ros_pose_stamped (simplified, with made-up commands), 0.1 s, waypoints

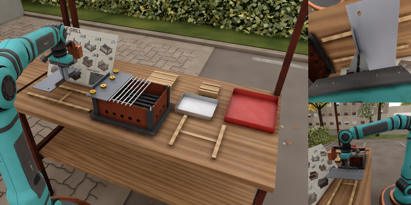R 493 351 127, 0 -1 -100, -27 96 -1, 5. Base. Camera -106 -711 796, 62 52 -59, 64 -77 0
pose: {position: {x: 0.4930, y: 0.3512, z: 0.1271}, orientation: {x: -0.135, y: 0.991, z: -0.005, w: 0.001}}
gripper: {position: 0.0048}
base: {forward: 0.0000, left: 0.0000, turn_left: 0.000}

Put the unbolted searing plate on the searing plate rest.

pose: {position: {x: 0.4801, y: 0.3941, z: 0.0735}, orientation: {x: -0.138, y: 0.990, z: 0.002, w: 0.000}}
gripper: {position: 0.0000}
base: {forward: 0.0002, left: 0.0000, turn_left: 0.000}
